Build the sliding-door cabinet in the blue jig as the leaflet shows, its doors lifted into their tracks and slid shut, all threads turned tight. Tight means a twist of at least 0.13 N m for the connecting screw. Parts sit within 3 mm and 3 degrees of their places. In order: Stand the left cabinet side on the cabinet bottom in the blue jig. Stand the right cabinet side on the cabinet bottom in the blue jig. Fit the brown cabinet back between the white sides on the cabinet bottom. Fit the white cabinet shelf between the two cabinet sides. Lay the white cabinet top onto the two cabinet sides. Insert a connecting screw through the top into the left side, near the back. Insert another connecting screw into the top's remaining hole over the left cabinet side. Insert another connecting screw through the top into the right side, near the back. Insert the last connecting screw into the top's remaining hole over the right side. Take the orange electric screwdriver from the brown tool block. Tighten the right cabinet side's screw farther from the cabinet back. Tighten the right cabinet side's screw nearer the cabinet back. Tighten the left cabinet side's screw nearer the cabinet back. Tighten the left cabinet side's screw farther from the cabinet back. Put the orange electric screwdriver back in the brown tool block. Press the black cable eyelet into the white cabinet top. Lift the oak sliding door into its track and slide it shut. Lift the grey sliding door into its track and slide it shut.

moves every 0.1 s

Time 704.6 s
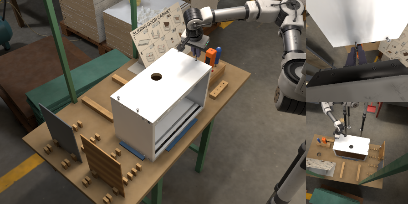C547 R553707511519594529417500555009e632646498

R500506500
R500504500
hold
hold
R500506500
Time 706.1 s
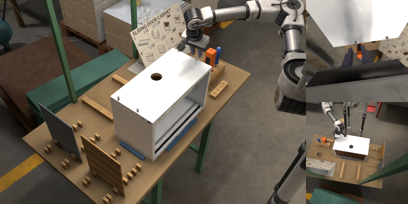C547 R554705511519594529418500557024e633646498

R510482513499514503509
R512491517499517504500
R512497518500519504507
R513500517500519504500
R513500517499519505505
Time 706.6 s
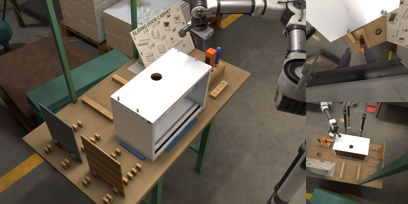C547 R560701520520596521440495580043e638645497

R513500518499519505500
R512499518499519504505
R512499517500519504500
R512500517500519504505
R512500517499518505500
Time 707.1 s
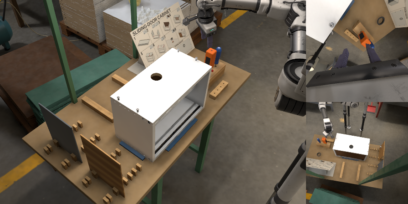C547 R566701528519597513471492595053e642646496

R512500518499518505504
R512499518499519505500
R512499517500519504505
R511500517500519504500
R511501517499519504503
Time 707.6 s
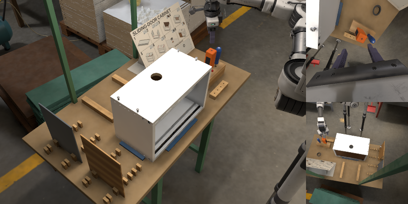C547 R573701537514599507504492600065e646648495

R510505515499518504500
R508509513500518504500
R506516509500519505500
R504521507499519505500
R503526505499519504500e508519501
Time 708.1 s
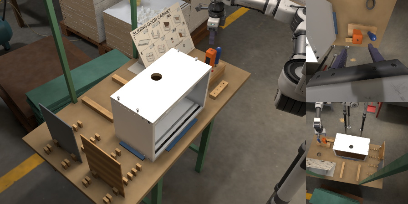C547 R576708543507600502537496593065e650652495

R502527504500519504500
R502527503500518504500
R502525503499517504500
R502521503499514504500
R501516502500510503500
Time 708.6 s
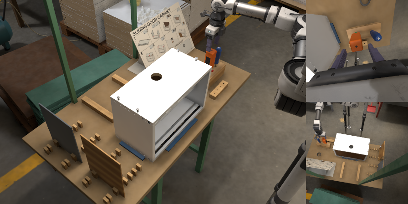C547 R577720544500600500563500578065e653661495

R500508501500505501500
R500503500500502500500
hold
hold
hold
R499510499501500500500
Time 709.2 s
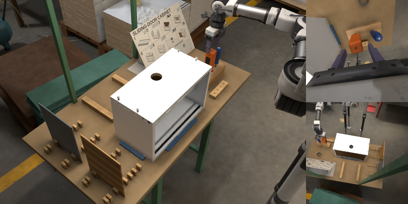C547 R577722544500600500565500576065e654662495

R499521497501500501500
R500531498
R500534499
R500533500
R500528500
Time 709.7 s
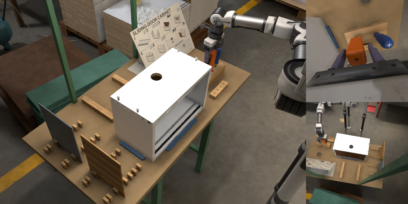C547 R577738543499600501565500576065e654669496

R500521500
R500516500
R500509500
hold
hold
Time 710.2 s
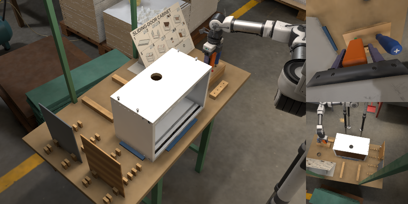C547 R577743543499600501565500576065e654672496

R500500500501500500460
R500500500500500500460
R500500500500500500460
hold
hold
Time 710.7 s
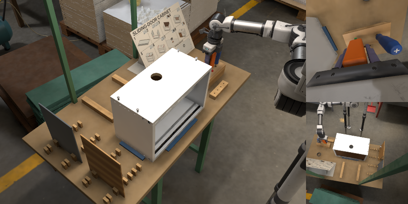C547 R577743543499600501565500576044e654672496

R500500500500500500460
R500500500500500500490
R500500500500500500490
R500500500500500500490
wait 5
R500485500
R500470500
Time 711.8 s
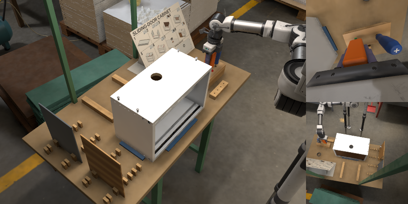C547 R577742543499600501565500576042e654672496

R500456500
R500452499
R499448499
R498446498
R498444498
